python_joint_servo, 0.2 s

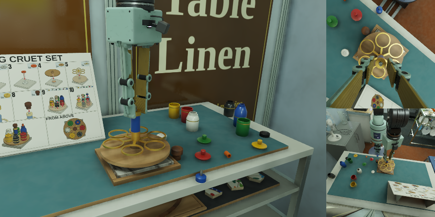R joints -16 35 101 0 45 -14, 771 210 173, 0 0 -100, -50 87 0, 38. Torso joints 161. Camera 174 451 381, 83 -45 -32, -47 -88 3
arm.servo_j([-0.276, 0.611, 1.755, 0.001, 0.779, -0.248])
arm.gripper.move(0.038)
torso.move(0.161)

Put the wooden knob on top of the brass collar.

arm.servo_j([-0.276, 0.585, 1.742, 0.001, 0.817, -0.252])
